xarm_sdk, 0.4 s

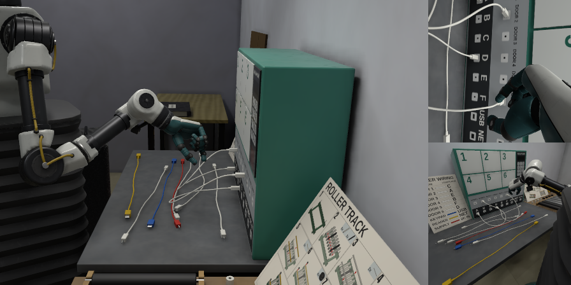R 403 -380 995, 20 -62 -76, 95 30 1, 12, tips 15 28 124, 15 66 125, 6 44 74, -10 40 66, -21 40 59. Base. Camera -155 -1389 1386, 50 82 -28, 86 -51 2
arm.set_servo_cartesian([402.7, -379.8, 995.2, 179.4, 40.6, 107.0])
arm.set_gripper_position(106)
arm.move_thumb(14.9, 27.8, 124.3)
arm.move_index(15.2, 65.9, 125.3)
arm.move_middle(6.4, 43.6, 74.2)
arm.move_ring(-9.9, 40.5, 65.7)
arm.move_little(-21.2, 39.6, 59.2)
base.move(0.0, 0.0, 0.0)

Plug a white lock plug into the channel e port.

arm.set_servo_cartesian([389.5, -433.3, 958.2, 179.9, 40.9, 89.1])
arm.set_gripper_position(105)
arm.move_thumb(15.1, 27.4, 124.3)
arm.move_index(15.0, 65.6, 125.3)
arm.move_middle(6.4, 43.7, 74.4)
arm.move_ring(-10.0, 40.6, 65.0)
arm.move_little(-20.9, 39.6, 59.2)
base.move(0.1, 0.0, 0.0)
